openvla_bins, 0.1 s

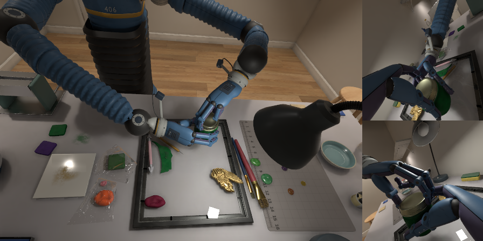R 86 19 652, 75 -15 64, 59 58 -56, 79, tips 13 -5 145, 23 90 143, 6 89 143, -9 36 58. L 94 -1 630, -22 74 63, 66 -36 66, 81, tips 14 5 143, 23 -90 142, 6 -90 142, -9 -35 58. Camera 1358, 7 -63 -77

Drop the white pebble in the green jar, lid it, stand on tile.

128 128 128 128 128 128 141 128 128 128 128 128 128 128 128 128 128 128 128 128 128 128 127 138 140 143 128 128 128 128 128 128 128 128 128 128 128 128
